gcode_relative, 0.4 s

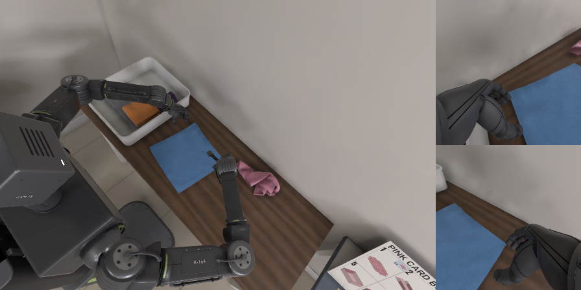R 543 -123 906, -20 31 -93, 98 1 -21, 50, tips 12 8 104, 18 71 105, 3 70 105, -11 71 102, -24 73 92. L 556 153 907, -19 -28 -94, -98 3 19, 49, tips 12 -9 104, 18 -71 105, 3 -70 105, -11 -71 103, -23 -72 92. Base. Camera 188 -304 1828, 40 24 -89, 70 -70 13

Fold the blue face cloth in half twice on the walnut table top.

T2 G91 G1 X-45.0 Y2.9 Z-6.7 A6.5 B-5.0 C-12.9 S43.2
T2 M100 (thumb) 0.1 -2.9 0.0
T2 M100 (index) 0.0 1.1 0.0
T2 M100 (middle) 0.0 2.0 0.0
T2 M100 (ring) 0.0 2.0 0.0
T2 M100 (little) 0.3 1.5 -0.2
